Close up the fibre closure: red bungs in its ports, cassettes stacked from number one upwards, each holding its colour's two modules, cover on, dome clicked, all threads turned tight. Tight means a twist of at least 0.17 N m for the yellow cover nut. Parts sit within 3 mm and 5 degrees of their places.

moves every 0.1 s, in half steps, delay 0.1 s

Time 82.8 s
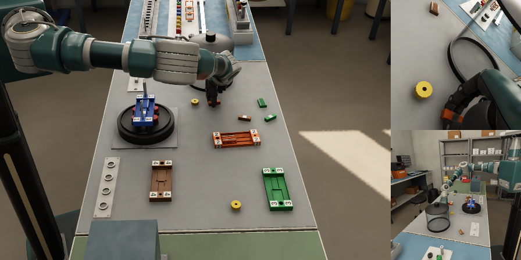C540 R513702531500600500484500599011t515530625i524554626m506557626r490540566l479539559e487613446

Rr500500497l501500497
Ri498490496m499492496r500500497l501500498
Rl500500498
Rr500500497l500500498
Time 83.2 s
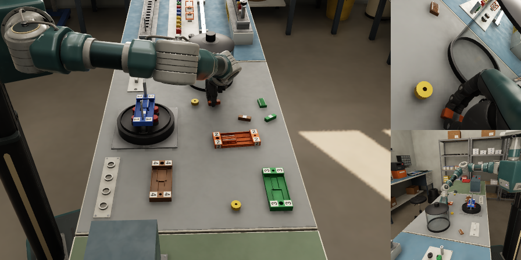C540 R513702531500600500484500599009t515531624i523555626m506556625r490540562l479539556e487613446

hold
R497498501r500501497l500501498
R497484501
R498466499500498500500
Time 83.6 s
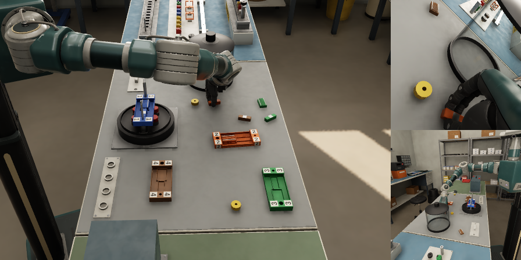C540 R513701531500600500484500599009t515531624i524554625m506556625r490540558l479540553e487613446

R501448494500486500500r499501499l500501499
R504442486500472500500
R511458476500454500500e501506503
R514482469500440500500r500501499l500501499e506518520
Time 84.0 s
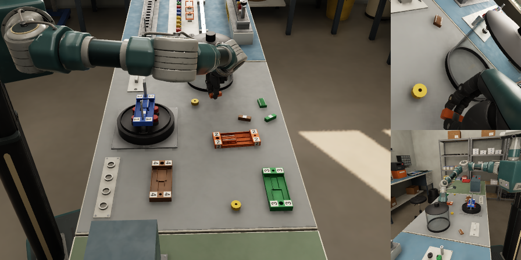C540 R514691529500600500470500596009t515531624i524554625m506556625r490541557l478541552e486609444

R516498465500432500500
R516500465500430500500
R514498463500428500500
R514498463498428499500
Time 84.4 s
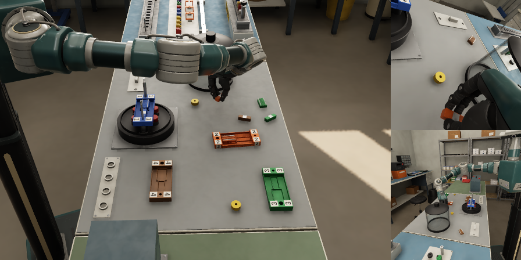C540 R518690521500600501429500570009t515531624i524554625m506556625r490542556l478542551e487614449

R514500463498428499500
R514500463498428499500
R515500461498428499500
R517500462498428499500
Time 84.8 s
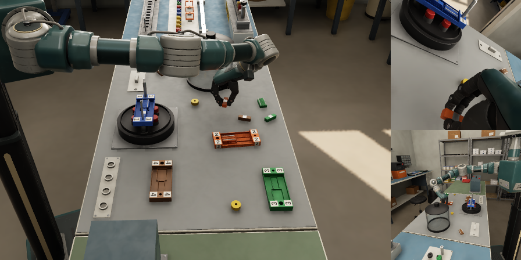C540 R522690513500600501403500525009t515531624i524554625m506556625r490542556l478542551e488617461

R517500462498428499500
R515500461499426497500
R515498461497426497500
R515498461496428498500
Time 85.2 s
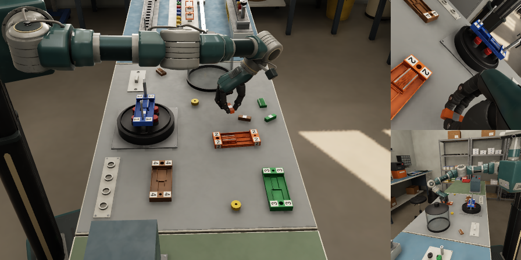C540 R526691505500600501404500473009t515531624i524554625m506556625r490542556l478542551e488618470

R516498463498428499500
R514500463498428499500
R514498463499428497500
R515498461500428500500
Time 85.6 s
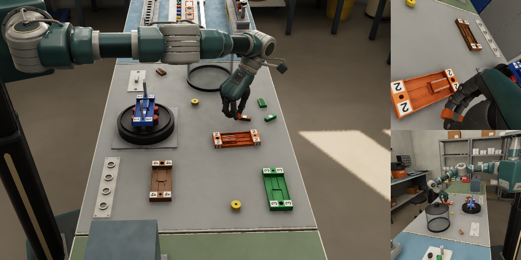C540 R530691497500600500430500428009t515531624i524554625m506556625r490542556l478542551e488615470

R515498461500428500500e501466472
R516500463498430499500
R516504465498432499500
R513512466500436500500
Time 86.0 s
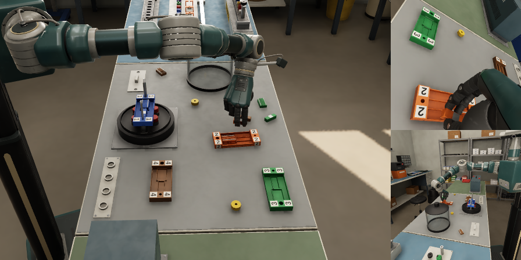C540 R534691489500600500476500403009t515531624i524554625m506556625r490542556l478542551e488607462

R510520474500452500500e497508457
R505524485501470498500
R501518494501486498500
R497506501
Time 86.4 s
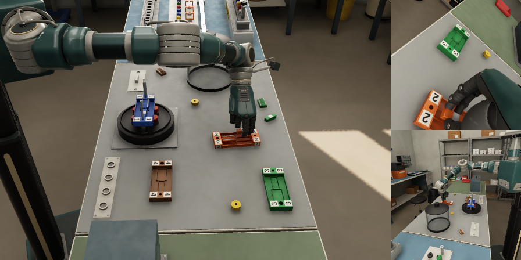C540 R537695484501600501507501400009t515531624i524554625m506556625r490542556l478542551e488607454

R497500503498500499500
hold
hold
R500508496500510500500
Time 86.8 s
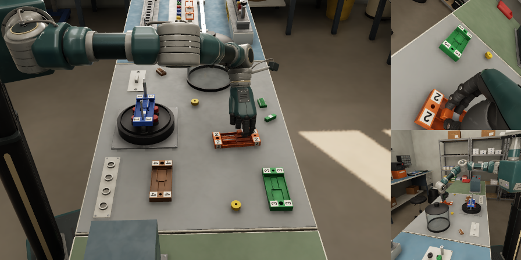C540 R537696484501600500508500400009t515531624i524554625m506556625r490542556l478542551e488607454

R499518493498518499500
R500522496
R498520499500504500500
R497512501
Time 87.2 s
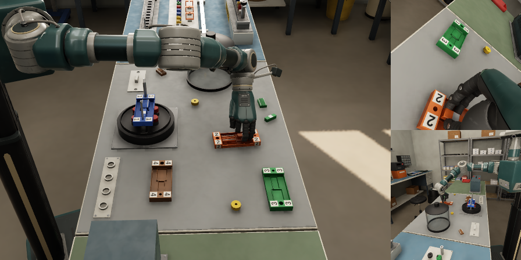C540 R537699483501600499499499400009t515531624i524554625m506556625r490542556l478542551e488610456

hold
Rt503518494i497490496m500493497r500501499
hold
Rt502514496i498492497m500495498r500501500
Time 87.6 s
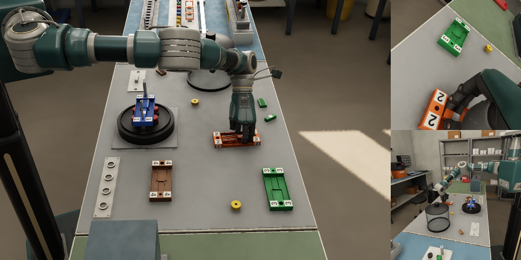C540 R537700483501600499499499400009t516531624i524554625m506556625r490543556l478542551e488611456

Rt500505499i500497499m500498499r500500501
Rt500499500i501500500m499500500
Rt500499500i500501500m499501500r500499500
Rt500499500i500502500m500502500
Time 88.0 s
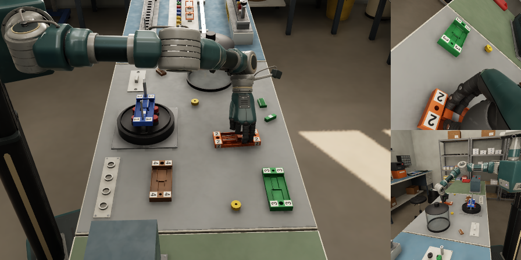C540 R537701483501600499499499400012t515529625i525555626m506557625r490543556l478542551e488611456

Rt500498500i500503500m500503500
Rt500496500i500504500m500504500
hold
Rt500499500i500504500m500503500r500499502l500499501
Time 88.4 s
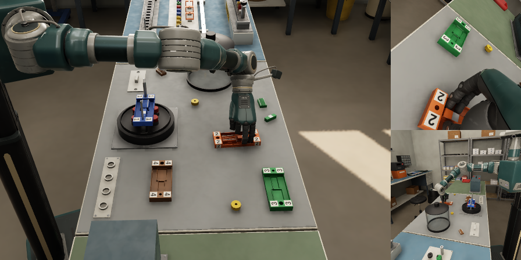C540 R537701483501600499499499400018t515526625i524559626m506560625r490542556l478542551e488611456

Rt500502500
R497496501t500503500m500502500l500500501
R497486501m500502500
R496474500t500499500i500504500m500503500r500500502l501500501
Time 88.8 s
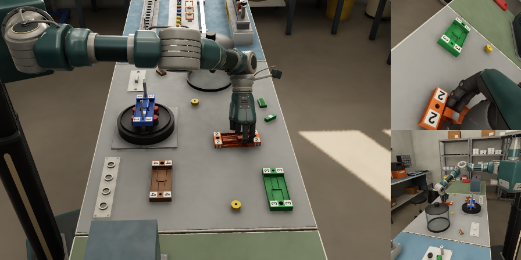C540 R537700483501600499499499400020t515528625i525562626m506563625r490541558l478542552e488611456

R488466501500496500500t500494500i499510500m500508500r500498503l500500502
R481464503500492500500t500488500i499515500m500513501r500498503l501497504
R474474504500488500500t500485500i499517500m500517501r500498503l500499503
R472488505500486500500t500483500i500517500m500518500r500500502
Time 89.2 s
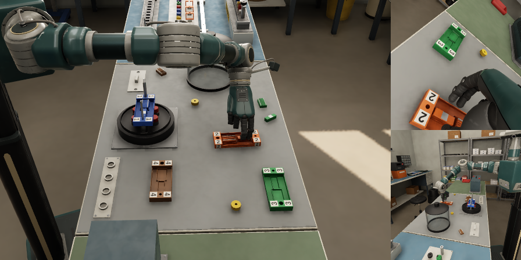C540 R535694483501600500503500400039t515520625i524574626m506574626r490539561l478540555e488607454

R479498504t500487500i500512500r500500502l501499503
Rr500500502
Rr500500502l501499503
Rr500501501
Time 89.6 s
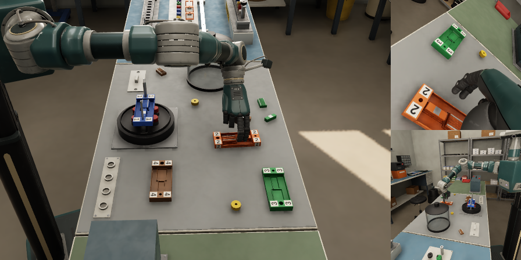C540 R532693484501600500508500400069t515505625i524589626m506589625r490539564l479539558e487605451

Rr500501501
R498506499501502498500
R499514497503504499500t500502500i500499500m500497500r500501501
R498528499t500504500i500497500m500495500
R497536501500502500500
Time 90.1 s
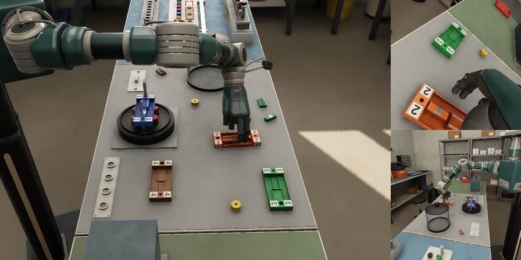C540 R532695483501600500507500400069t515504625i524589626m506588625r490540565l479539559e487606451

R497534501t500504500i500497500m500495500e503536503
R497522501t500504500i500497500m500495500e500530500
R497510501i500497500m500499500e499520497
Rt500504500i500497500m500501500
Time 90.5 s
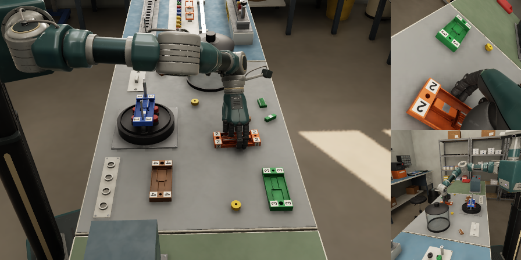C540 R532702483501600500506500400059t515509625i524585626m506582625r490540566l479539559e488612452

Ri500496500
Rt500499500
R497498501i500496500
R497486501i500496500
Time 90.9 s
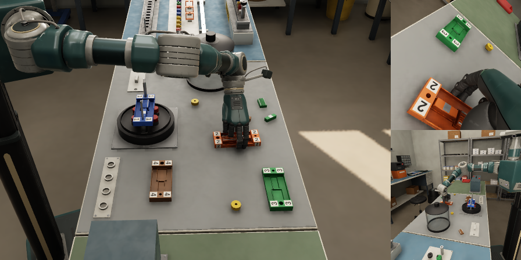C540 R532702483501600500506500400057t515511625i524583626m506583625r490540566l479539559e488612452

R495468502i500496500
R480436504500510500500t500508499m500496499r500500499
R460410506500524500500t501517498i499494499m500492499r500500497l500500498
R433394512500542500500t501524496i499490498m500488498
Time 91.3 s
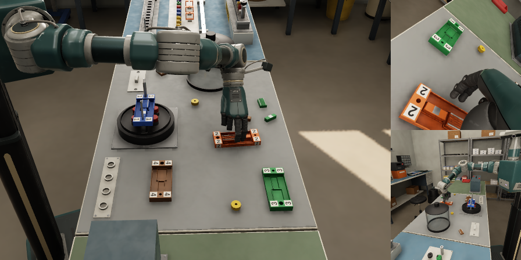C540 R530693484501600500501500400051t515514624i524578626m506581625r490540565l479539559e487609450

R411390517500556500500t499500501i500495500m501498501r500500501l500500501
R398386522499564502500t499497501i501497500m501497501e487434485
R394388523499566502500t499498502i501498501m500497501e484428486
R391402524499568502500t500503500i500496500e483446479
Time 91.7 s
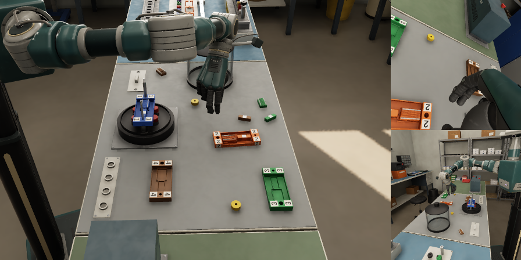C540 R512669487502600500462501408036t515522624i524571625m507574625r491540566l479539560e485597444

R392424522501570503500t500504500i500496500m500495500e484468471
R392454522501570503500t500504500i500495500m500495500e486482467
R391478524501570503500t500504500i500496500m500495500e487490466
R391492524501570503500t500504500i500495500m500495500
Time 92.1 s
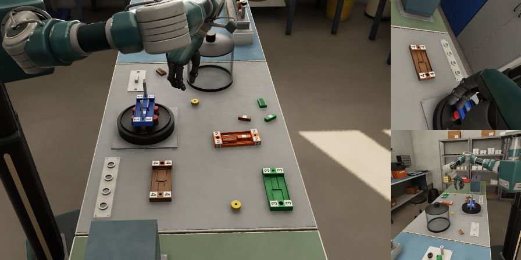C540 R489656492502600500423501436024t515527624i524565625m506567625r491540566l479539560e482588438

R391498524501570503500t500504500i500495500m500495500
R394506523501566503500t500504500i500495500m500495500e486516457
R402514522501562503500t500504500i500495500m500495500
R426522518501546503500t500504500i500495500m500495500
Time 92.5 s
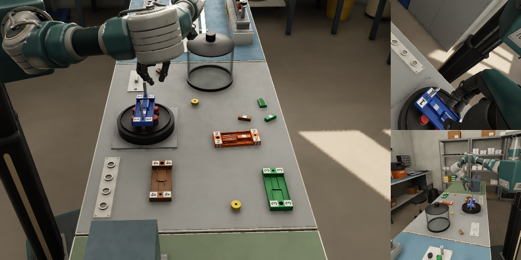C540 R468656496501600500402501479014t515532624i524560625m506561625r491540566l479539560e479588430

R453526512501530503500t500504500i500495500m500495500
R475520506499516502500t500504500i500495500m500495500
Rt500504500i500495500m500495500
Rt500504500i500496500m500495500
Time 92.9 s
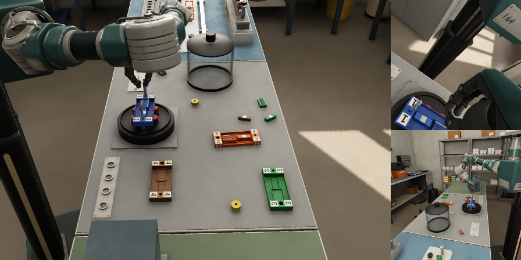C540 R459660498500600499400500498003t515537624i524554626m506555625r491540566l479539560e477591426

Rt500504500
Rt500504500
Rt500504499i499497499m500497499l500500499
Rt501512495i498493497m499493497r499500498l500500498
